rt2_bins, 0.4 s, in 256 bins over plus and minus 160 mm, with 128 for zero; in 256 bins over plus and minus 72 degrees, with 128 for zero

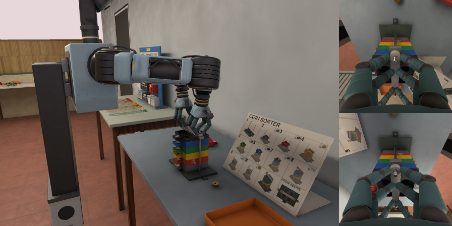R 478 -78 211, 1 21 -98, -100 3 0, 16, tips 19 -16 130, 19 16 130, -19 7 127, -19 -6 127. L 482 48 211, -1 -21 -98, 100 -3 0, 17, tips 19 16 131, 19 -17 131, -19 -9 129, -19 9 129. Base. Camera -83 -973 567, 41 88 -25, 90 -43 -2

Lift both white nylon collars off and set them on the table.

0 128 128 139 128 128 128 253 128 129 128 128 128 128 128 128 128 128 128 128 128 128 139 128 128 128 250 128 132 129 128 122 130 128 123 131 128 133 131 128 128 128
